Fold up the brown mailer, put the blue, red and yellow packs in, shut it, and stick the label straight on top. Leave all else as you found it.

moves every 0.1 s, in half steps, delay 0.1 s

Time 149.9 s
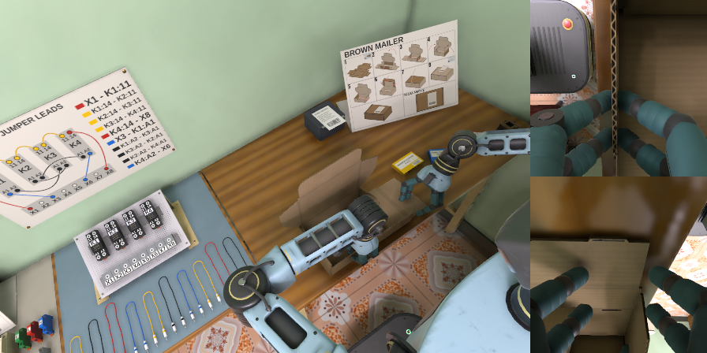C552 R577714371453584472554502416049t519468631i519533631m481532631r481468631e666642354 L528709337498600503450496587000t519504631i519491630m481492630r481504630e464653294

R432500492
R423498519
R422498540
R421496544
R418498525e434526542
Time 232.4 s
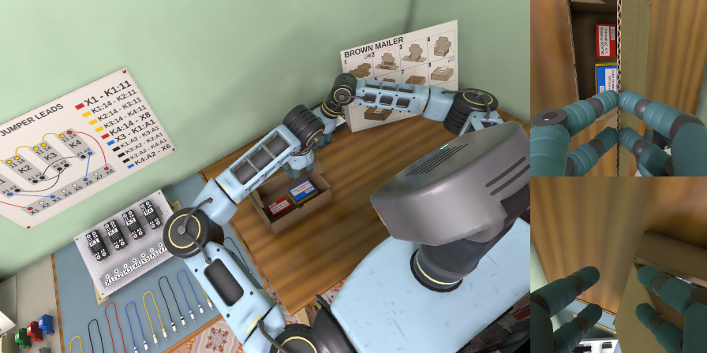C552 R501684423451587500564536432030t519477631i519523631m481523631r481477631e597643391 L490660380483594530454466582000t518508630i519493631m481493630r481508630e443624315

R404546504537400513500 L510520477507500504500
R408554491538402518500 L518534462512500505500
R411562478538404521500 L522548455513500507500t501494498i499512494
R422570467536410525500 L525560449514500508500
R435572462532420524500 L523568451516502509500
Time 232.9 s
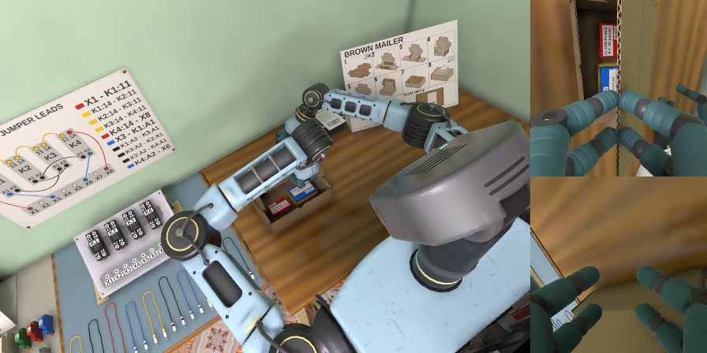C552 R481694424448584484585553502030t519477631i519523631m481523631r481477631e573648389 L493665376480592535455460580000t518508630i519493631m481493631r481508630e441625313

R461572459525444517500 L522574455517502511500
R486564460515468511500 L520580461520500510500
R500542470 L517584470525500515500
R506520484 L513584477530500517500
L505580491538500521500
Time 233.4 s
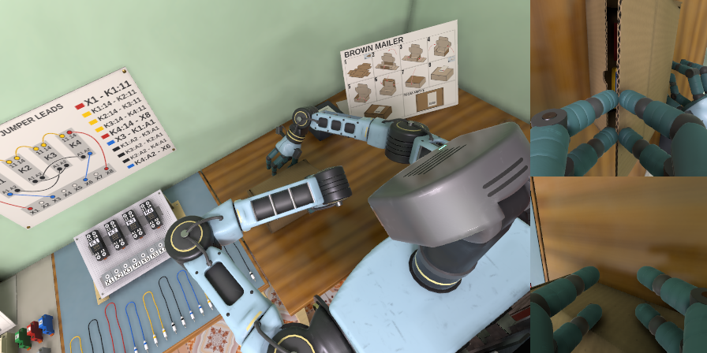C552 R473708416446581476569558542030t519477631i519523631m481523631r481477631e564654384 L497681367473583548460445573000t519508630i519492631m481492631r481507630e441631314

R503504494500500500500 L496574510546500523500t500495498r499491497e532514530
L483550536549500526500e541484532
L471526555548500525500t500498500r500496499e547458532
L467502562538500521500e538446524
L467492557525500515500e530448514
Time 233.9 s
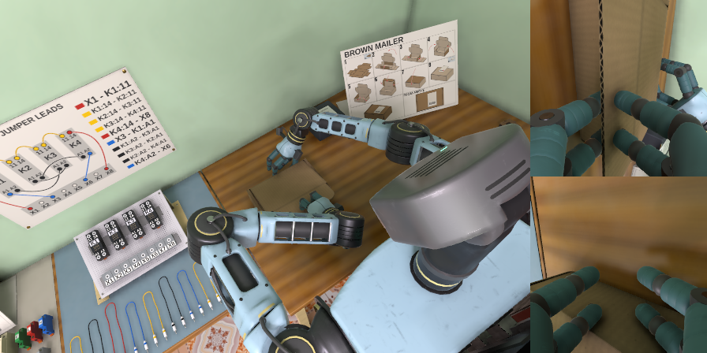C552 R473708416446581476569558543030t519477631i519523631m481523631r481477631e564655384 L496693369461558571472419551000t519504628i519490631m481489632r481502627e448632320

Rr500500501 L476490538513500509500i500517492m500517492r500497500e520464508
L485494522
hold
R501504493 Li500514494m500514494
Rm500501500
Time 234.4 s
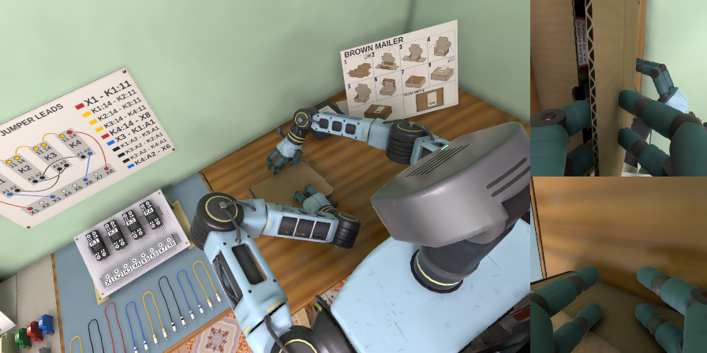C552 R473708417446581476569559543030t519477631i519523631m481523631r481477631e564654384 L493691375458547578478412541000t519506630i519492630m481492630r481506629e452625322

Lt500497499i500510496m500510496r500495498
L496500504t500499500i500503499m500503499r500498500
L497498497500502500500t500501500i500499500m500499500r500501500
Rr500501500 L498498493t500503500i500497500m500497500r500503500
L500494489t500504500i500496500m500496500r500504500
Rr500501499 L504488487500502500500
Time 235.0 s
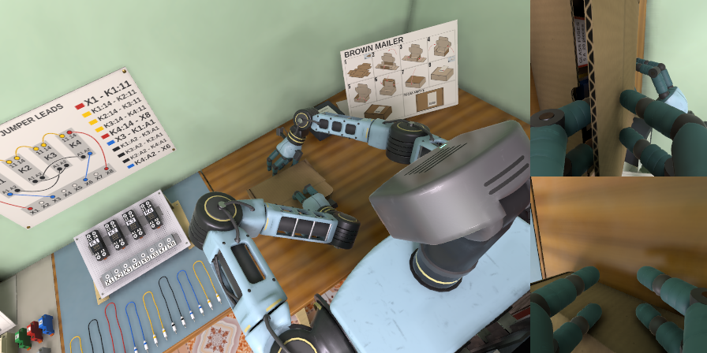C552 R473709416446581476569559543030t519477631i519523631m481524631r481477632e564655384 L493692375459547578478412542003t519509630i519490631m481490631r481509630e452625322

L505480486
L505462488
Rm500499500 L505444491
L501426499
L497418506
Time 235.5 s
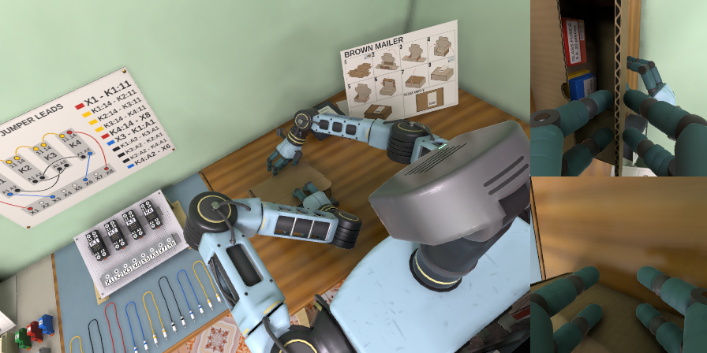C552 R473709416446581476569559543030t519477631i519523631m481523631r481477631e565655384 L494684373459547578478412542008t519511630i519487631m481487631r481511630e451622320

L489414517t500501500i500499500m500499500r500501500e479454470
L484418526t500502500r500502500e480454468
L483430530i500499500m500499500
L484448529i500499500
L491468519
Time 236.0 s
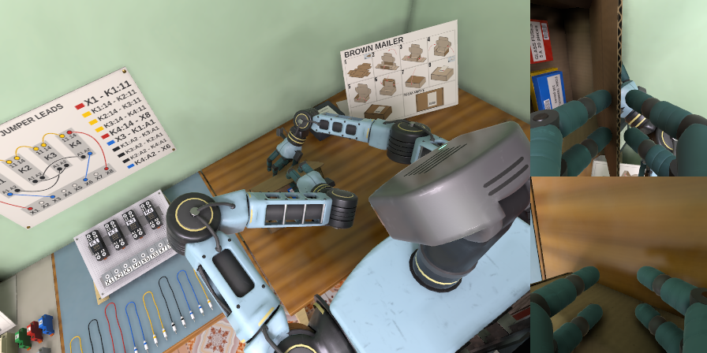C552 R473709416446581476569559543030t519477631i519523631m481523631r481477631e565655384 L491668377459548578478412542011t519513630i519486631m481486631r481513630e446612314

hold
Rr500499500
hold
L500500497
Rr500500501 Lt499497501i500505500m500505500r500497501
L502500491
L505500486t500496500r500496500
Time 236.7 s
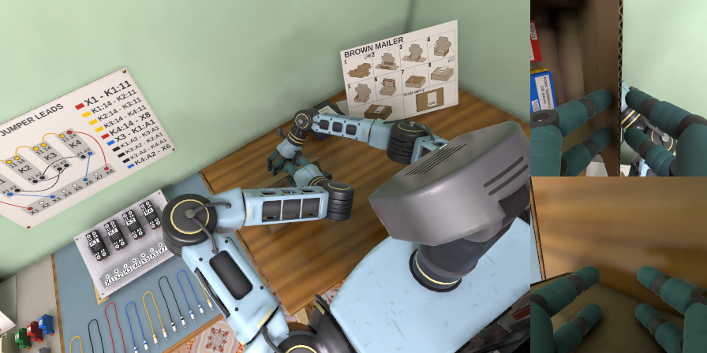C552 R473709416446581476569559543030t519477631i519523631m481523631r481477631e565655384 L490665379459547578478412542009t519512631i519487631m481487631r481512631e446611313

L506500484503498500500t500495500i500505500m500505500r500495500
L505500488504498501500t500495500i500505500m500505500r500495500
L503500494506500503500t500501500i500505500m500505500r500495500
Rr500500499 L503500497506500503500t500497498i500505498m500505498r500495498
L503502494507500504500t500491495i500513493m500513493r500487493
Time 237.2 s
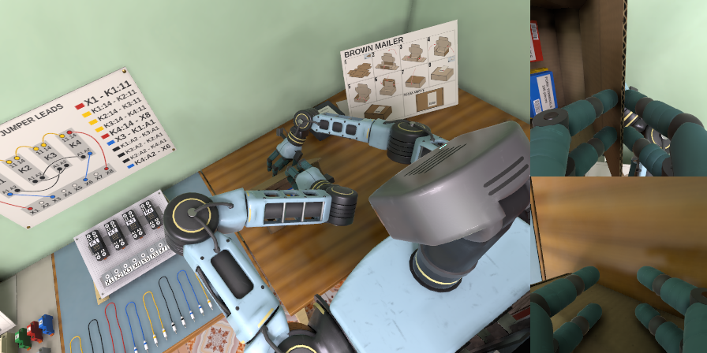C552 R473709416446581476569559543030t519477631i519523631m481523631r481477632e565655384 L491665377459545579479411540002t519510632i519492632m481492632r481509632e446611313

L507506490509500505500t500485492i500520488m500520488r500479488
L508514486512500508500t500485492i500520488m500521487r500478487e519498515
L508518483514500508500m500520489e529496519
L509524484513500507500t500486493e531494520
L509526484e529496519
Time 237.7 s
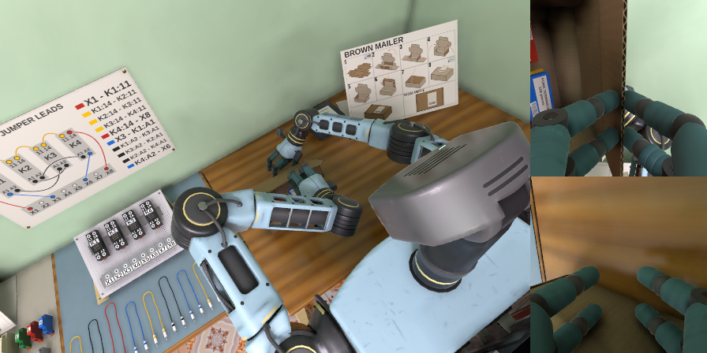C552 R473709416446581476569559543030t519477631i519523631m481523631r481477631e565655384 L492667375457537582483407533000t519508630i519494630m481494630r481508631e449611316

L509530484504500501500e528498517
L507530487501500501500e525498515
L502522491
L500512497
hold
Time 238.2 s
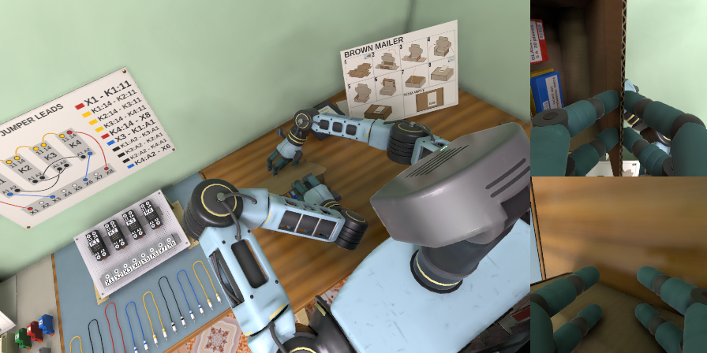C552 R473709416446581476569559543030t519477631i519523631m481523631r481477631e564655384 L494673372456534583484406530000t519507630i519494630m481494630r481507631e455610319

Rr500500501
Rm500501500
L499504501t500488495i500517491m500517490r500481489
L501512496t500490496i500514493m500515492r500484491e509500505
L505524488t500491497i500512494m500513494r500486493e522502512
L510544480t500492497i500511495m500511495r500487494e535506521
L514562472t500493497i500509495m500510495r500488494e544526529
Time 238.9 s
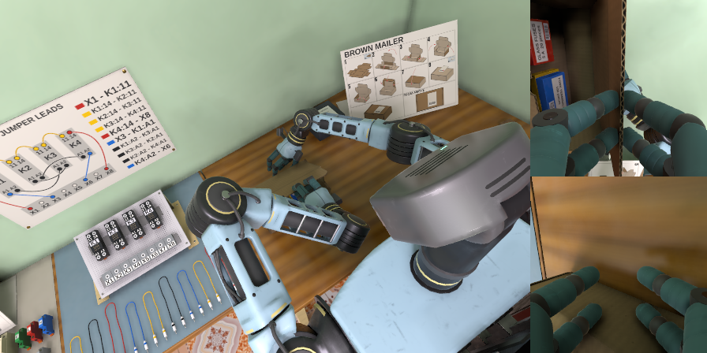C552 R473709416446581476569559543030t519477631i519523631m481523631r481477632e564655384 L494675371456534583484406530000t519508630i519494630m481494630r481508630e457610320

L516580468i500509496m500509496r500489495
Rr500500499 L516590471t500494498
L512594475i500509496r500491496
Rm500499500 L508592483
L505582488t500496499r500492497
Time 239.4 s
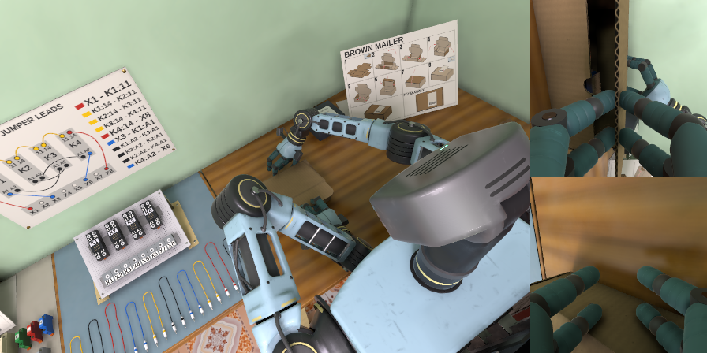C552 R473709416446581476569559543030t519477631i519523631m481524631r481477631e564655384 L497692364456534583484406530000t519507630i519492631m481492631r481507630e466620327

L503570494496500499500
L500552500493500496500m500510495r500493497e496540502
L499538501490500493500e486520498
L496524504486500492500e474506493
L496520504480500490500e476492491
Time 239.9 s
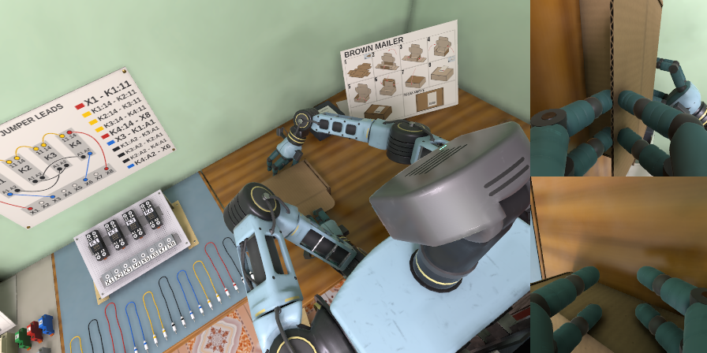C552 R473709416446581476569559543030t519477631i519523631m481523631r481477631e564655384 L498704363457537582483407533000t519507630i519491631m481491631r481506629e469631330

Rr500500501 L496518504475500488500e470486489
L496518504474500487500r500494499
L496516504472500486500
L497514503475500485500t500494498r500491497
L496514504477500487500
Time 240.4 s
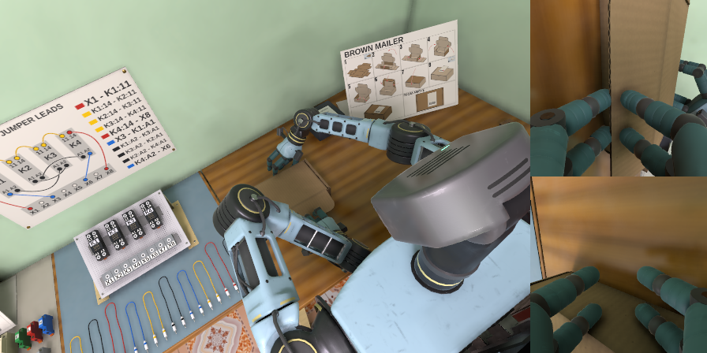C552 R473709416446581476569559543030t519477631i519523631m481523631r481477631e564655384 L498707364460552575476415546005t519509631i519488633m481488633r481509630e464628328

Rm500501501 L495516506481500491500
L496512507487500493500i500513494m500513494r500491497
L495506506493500496500
hold
Rm500499500 L497500503t500497499i500508497m500509497
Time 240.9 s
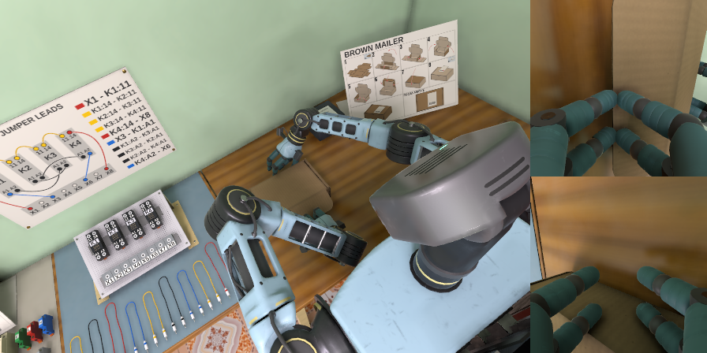C552 R473709416446581476569559543030t519477631i519523631m481524632r481477632e564655384 L498709364463561570472421554000t519506630i519492631m481491631r481504629e460627326

Rm500499499r500500499
hold
Rm500499499 L497500503506500503500
L496498504512500505500
L495490506517500508500
L495478509519500509500
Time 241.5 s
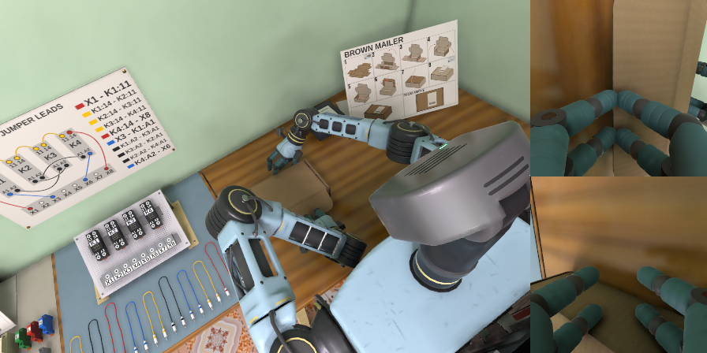C552 R473709417446581476569559542030t519477631i519523631m481523631r481477631e564655384 L498709364462558572473419552000t519505630i519492631m481491631r481504629e460627326

L493466513519500509500
L491458519519500509500
L487454523514500508500
Rr500499501 L484454529
L482456532506500503500
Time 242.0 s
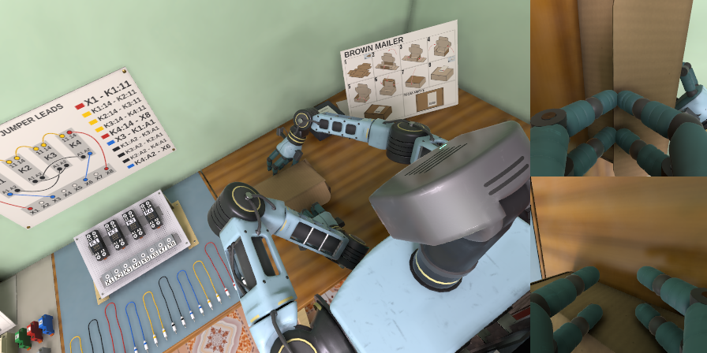C552 R473709416446581476569559542030t519477631i519523631m481523631r481477631e564655384 L496701367459547578479412542000t519506630i519492631m481491631r481504629e462625327

L482458535e484462485
L480460536501500499500
L480464536499500499500t500497499i500508497m500509496r500495498
L482472535t500496499i500509496m500510496r500494498
L484482529t500496498i500511495m500511495r500492497
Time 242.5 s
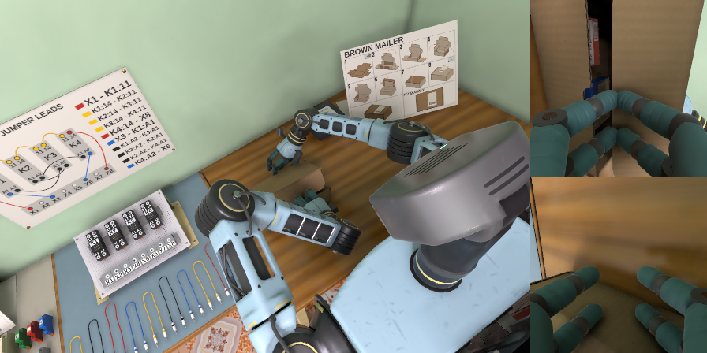C552 R473709416446581476569559543030t519477631i519523631m481523631r481477631e564655384 L493693374459547579479411541000t519505629i519493630m481493631r481505629e458618324

L489490517t500495498i500512494m500512494r500491496
Lt500494497i500513493m500514493r500490495
Rm500500501 L497498503t500493497i500514493m500515493r500489495
Rr500499500 Li500516493m500516492r500488494
Lt500492496i500517492m500517491r500486493
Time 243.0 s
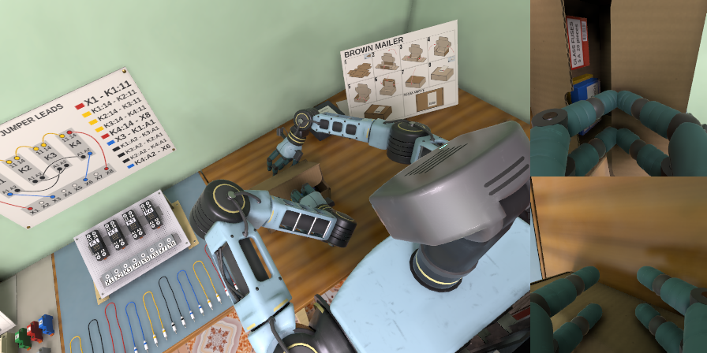C552 R473709416446581476569559543030t519477631i519523631m481523631r481477631e565655384 L491692377459547579479412541000t519504629i519493630m481493631r481504629e457616322

Lt500491496i500518491m500518490r500485492
L500498500499500499500i500517491r500486493
L503502494491500495500t500498498i500509494m500510494r500494496
Rm500500499 L505502486481500491500t500511501i500493499m500494499r500509501
L509492478467500483500t500519502i500482501m500483501r500519502
L510478474452500475500t500519502i500482501m500482501r500519502
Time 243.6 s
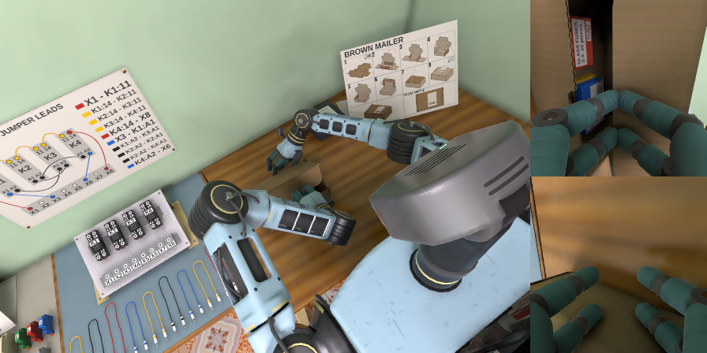C552 R473709416446581476569559543030t519477631i519523631m481523632r481477631e565655384 L491692376460551576477414545000t519507629i519493630m481493630r481506629e456616322

L510462477442500469500t500516501i500486501r500518501
L509454478436500466500t500511500r500513500
L511448483435500465500t500508500r500510500
L511446485435500465500r500507501
L511442488445500468500t500497500i500506499m500506499r500495500
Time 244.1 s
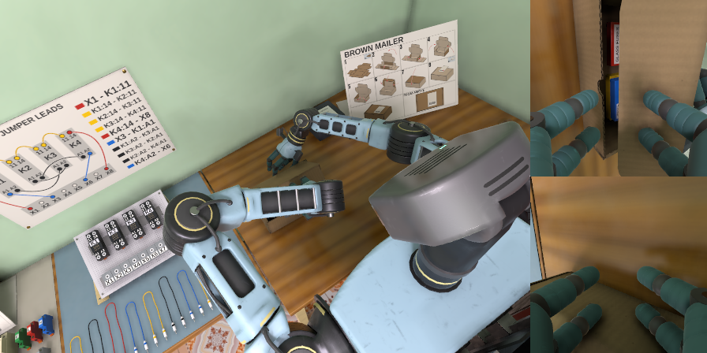C552 R473709416446581476569559543030t519477631i519523631m481523631r481477631e565655384 L494686370473583548462445574037t519529631i519475631m481475631r481527630e446610312

L503440500455500475500t500489498i500514496m500514496r500484497e491496489
L478446548467502480500t500484496i500520493m500520493r500477493e503504506
L454456591475502485500t500487497i500516494m500516494r500481494
L457476585484500491500t500504502i500489503m500489503r500509503
L474488549r500515505
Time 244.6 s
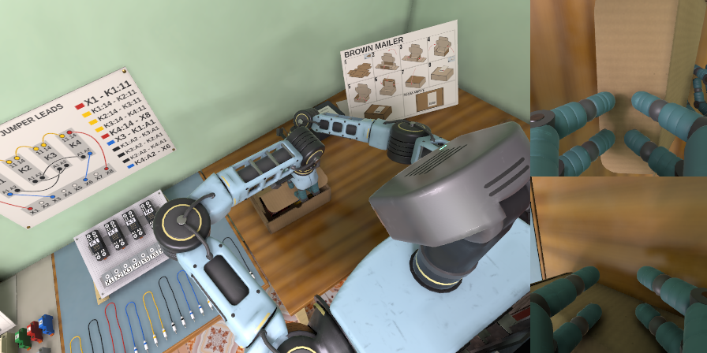C552 R473709416446581476569559543030t519477631i519523631m481523631r481477631e565655384 L492675375490598518455479587008t519516628i519492626m481492626r481510626e444610311

L491496513500500500500t500509503
Rr500501500
hold
L500502497
L503518494
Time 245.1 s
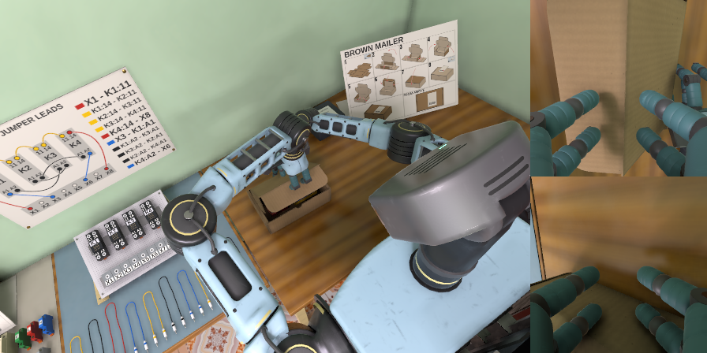C552 R473709416446581477569559543030t519477631i519523631m481523631r481477631e565655384 L488674382492599515455483587033t519525631i519476631m481476631r481524631e446612313

L504534490
L504538487507500504500
L504534490517500508500
L501526493530500514500
L501522496539500520500
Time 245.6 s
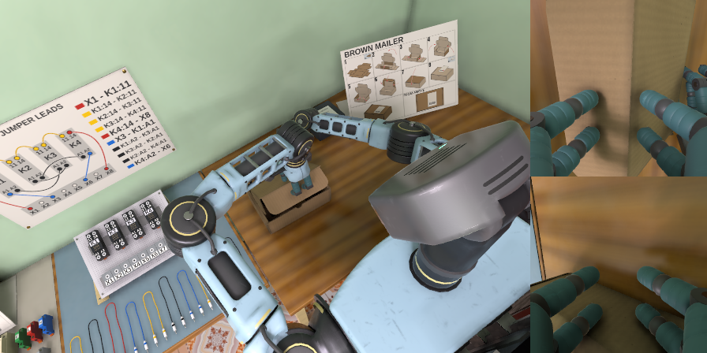C552 R473709416446581476569559543030t519477631i519523631m481523631r481477631e565655384 L489680380490598519455479587034t519525631i519475631m481475631r481525631e445613313

L500522497542500522500
L501522499541500521500
Rr500499500 L500526500533500517500
L499528501526500513500
L499532501520500510500m500502499
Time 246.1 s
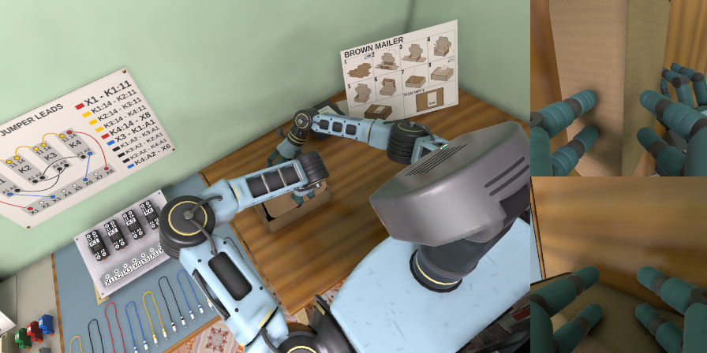C552 R473709416446581476569559543030t519477631i519523631m481523631r481477631e565655384 L488684381476586545460449576035t519525631i519474631m481473631r481525631e445611312

L500534500519500509500m500503499
L501536496522500512500
L504536493522500512500m500503500e518514519
Rm500500501 L505530491513500507500m500503500
L504524493500500500500i500502501
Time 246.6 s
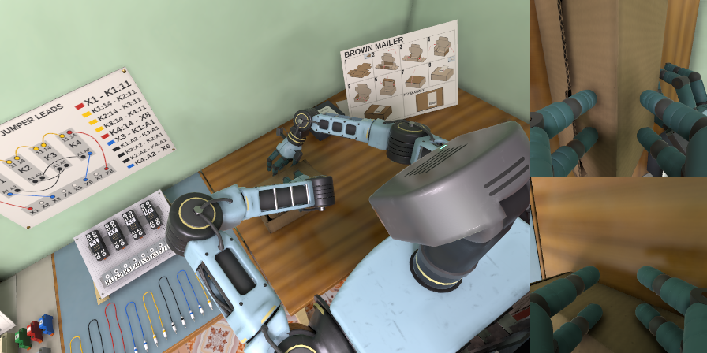C552 R473709416446581476569559543030t519477631i519523631m481523631r481477631e564655384 L489691380470576558465435567035t519525631i519474631m481474631r481525631e447613315

L501514496m500503500
hold
hold
Li500501500
Rm500499499
L499502501494500497500
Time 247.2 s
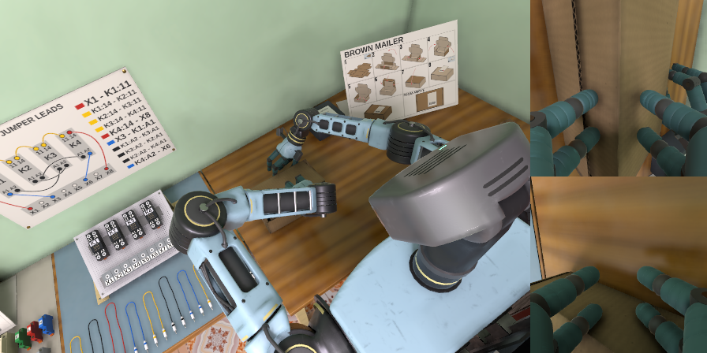C552 R473709416446581476569559543030t519477631i519523631m481523632r481477631e565655384 L489694379470576558465435568034t519525631i519475631m481475631r481525631e448614316

L499504499474498487500
R500494497 L501508496449498475500
R499470507 L504514493439500469500m500501500
R502446521503504503500 L507518493441500467500i500500499
R532436548506516508500m500501500 L505520494451500471500i500499500m500499500
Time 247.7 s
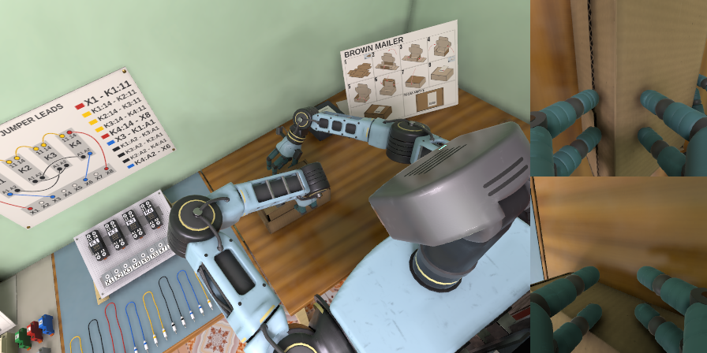C552 R473707417446581476569559543030t519477631i519523631m481522631r481477631e564655384 L490696378481592535458460582034t519526631i519476631m481477631r481526631e446616315

R568446571509530517500 L504520496459500476500m500498500
R608468577508542524500 L506518497470502483500i500499500
R632486569504550531500 L506516497478502488500t500498500
R644500553499556534500 L503512497487500493500
R648508540493558540500 L500508497
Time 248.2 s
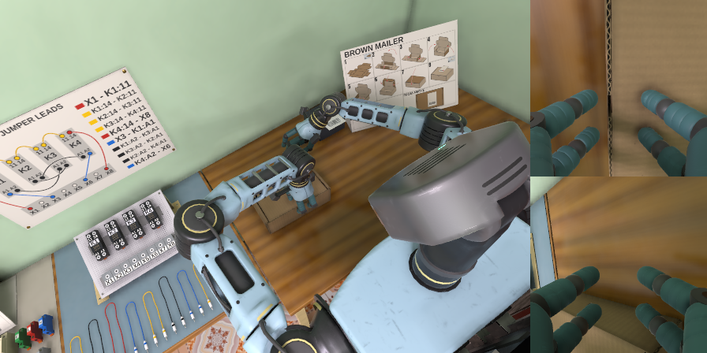C552 R490698432431572497569567527030t519477631i519523631m481523631r481477631e587655389 L491701377495599509455489588035t519526631i519475631m481475631r481526631e445622316

R649512533488556543500 L497500497t500498499
R646512533486552547500 L498492496
R636510538486546547500 L498478496
R622508541489538544500 L494464497t500501500
R601504541490530537500 L468462506499500499500
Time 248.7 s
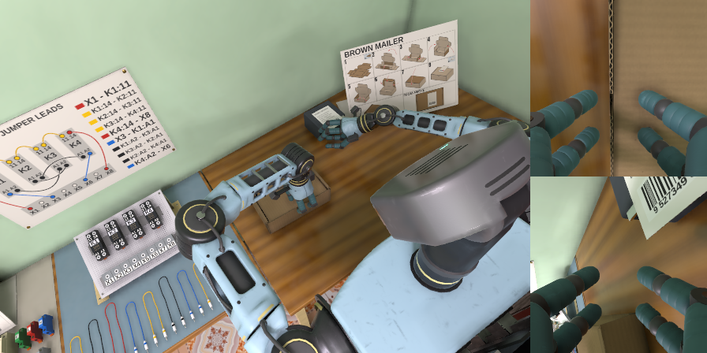C552 R521700441415548522548587497030t519477631i519523631m481523631r481476631e621659379 L491699377496600508454491588033t519524630i519475631m481475631r481525631e445623317

R578502536494522530500 L434466513497500497500
R546502523 L395468523494500497500
R520502510 L368466528493500496500
R504500501500502503500 L361466530493500496500
L370468527494500497500
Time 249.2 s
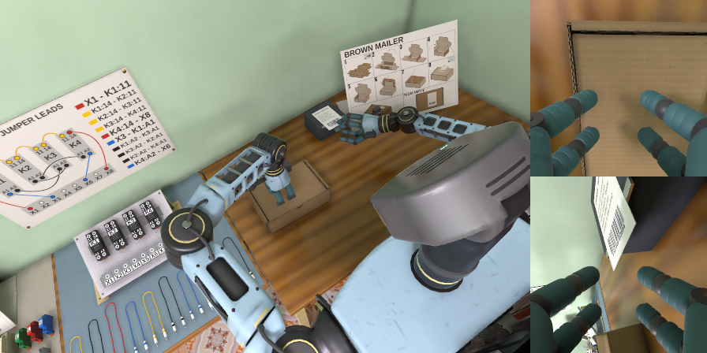C552 R534700447411535531533594489030t519477631i519523631m481523631r481477631e629663371 L473691381498600504454496589034t519525631i519475631m481475631r481525631e441622312

L392472523496500499500
L416478518497500500500
L448486509
L476494502499500501500
hold
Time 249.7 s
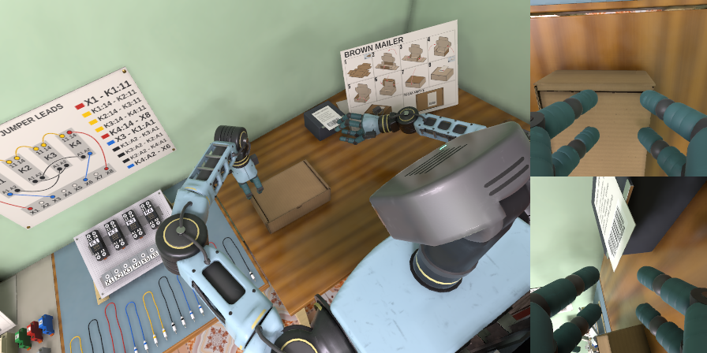C552 R534700447411534531532594489030t519477631i519523631m481523631r481477631e629664371 L453687386500600501454499589034t519525631i519475631m481475631r481525631e438623310

hold
hold
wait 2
R497498497
hold
hold
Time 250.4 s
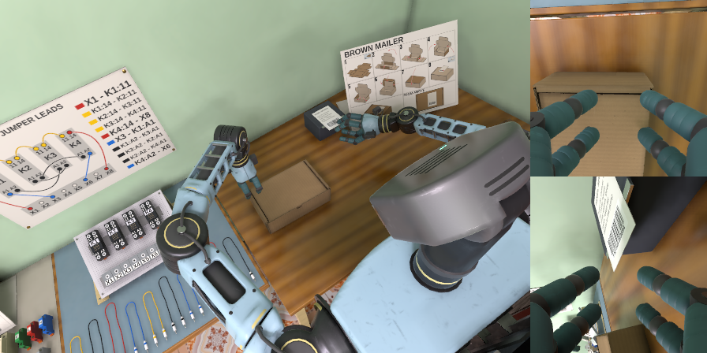C552 R533700447411534531532594489030t519477631i519523631m481523631r481477631e629664371 L453687386499600501454499589034t519525631i519475631m481475631r481525631e439623310

hold
R493500507t500506500i500495500m500495500r500505500
R488504516
R483506525t500506500i500495500r500505500
R483504528t500506500i500495500m500495500r500505500
R484502523t500506500i500495500m500496500r500505500
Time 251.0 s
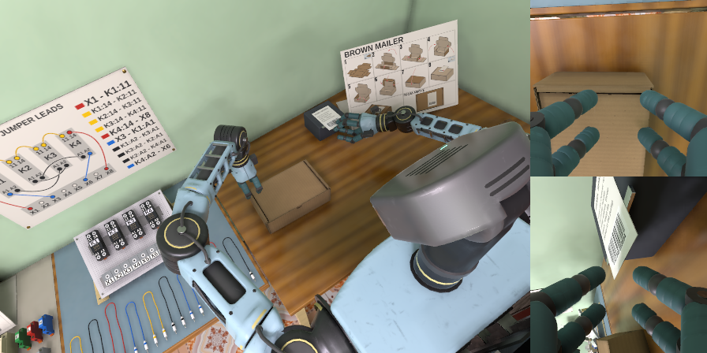C552 R532701450411534531532594489021t519482631i519519631m481519631r481481631e626665373 L453687386499600501454499589034t519525631i519475631m481475631r481525631e439623310

R491500516t500506500i500495500m500496500r500505500
R493498507t500506500i500495500m500496500r500505500
Rt500506500i500495500m500496500r500505500
Rt500506500i500495500m500496500r500505500
R500498497t500505500i500495500m500496500r500505500
